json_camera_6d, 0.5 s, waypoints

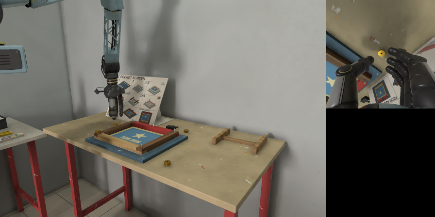R -278 33 1364, 3 97 25, -2 -25 97, 35, tips 0 -30 176, 30 27 178, 0 28 178, -30 27 178. Camera 433, -2 -97 -25
{"arm": {"position": [-0.278, 0.033, 1.364], "rotation": [-0.999, 0.036, -0.011, -0.020, -0.250, 0.968], "gripper": 0.035, "thumb": [0.000, -0.030, 0.176], "index": [0.030, 0.027, 0.178], "middle": [0.000, 0.028, 0.178], "ring": [-0.030, 0.027, 0.178]}}

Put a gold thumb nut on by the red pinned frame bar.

{"arm": {"position": [-0.277, 0.080, 1.380], "rotation": [-0.999, 0.033, -0.012, -0.020, -0.245, 0.969], "gripper": 0.034, "thumb": [0.000, -0.030, 0.176], "index": [0.030, 0.026, 0.178], "middle": [0.000, 0.028, 0.178], "ring": [-0.030, 0.027, 0.178]}}
